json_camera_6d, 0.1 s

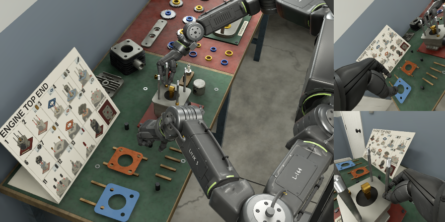R -1 -103 1500, 1 98 21, -100 2 -4, 0, tips 14 32 105, 15 47 105, 5 38 53, -8 35 48, -18 35 43. L -33 90 1125, 0 68 73, 79 45 -41, 15, tips 13 -20 104, 12 -59 105, 6 -36 62, -8 -34 56, -18 -33 50. Base. Camera 1954, 1 -68 -73
{"right": {"position": [-0.001, -0.103, 1.500], "rotation": [0.045, 0.205, -0.978, -0.999, 0.018, -0.042], "gripper": 0.000, "thumb": [0.014, 0.032, 0.105], "index": [0.015, 0.047, 0.105], "middle": [0.005, 0.038, 0.053], "ring": [-0.008, 0.035, 0.048], "little": [-0.018, 0.035, 0.043]}, "left": {"position": [-0.033, 0.090, 1.125], "rotation": [0.609, -0.578, 0.544, 0.793, 0.447, -0.413], "gripper": 0.015, "thumb": [0.013, -0.020, 0.104], "index": [0.012, -0.059, 0.105], "middle": [0.006, -0.036, 0.062], "ring": [-0.008, -0.034, 0.056], "little": [-0.018, -0.033, 0.050]}, "base": [0.000, 0.000, 0.000]}

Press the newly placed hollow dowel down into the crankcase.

{"right": {"position": [-0.001, -0.095, 1.508], "rotation": [0.043, 0.206, -0.978, -0.999, 0.020, -0.039], "gripper": 0.000, "thumb": [0.015, 0.053, 0.096], "index": [0.017, 0.027, 0.095], "middle": [0.005, 0.038, 0.053], "ring": [-0.008, 0.035, 0.048], "little": [-0.018, 0.035, 0.043]}, "left": {"position": [-0.034, 0.091, 1.125], "rotation": [0.609, -0.578, 0.544, 0.794, 0.446, -0.414], "gripper": 0.015, "thumb": [0.013, -0.020, 0.104], "index": [0.012, -0.060, 0.105], "middle": [0.006, -0.036, 0.062], "ring": [-0.008, -0.033, 0.056], "little": [-0.018, -0.033, 0.050]}, "base": [0.000, 0.000, 0.000]}
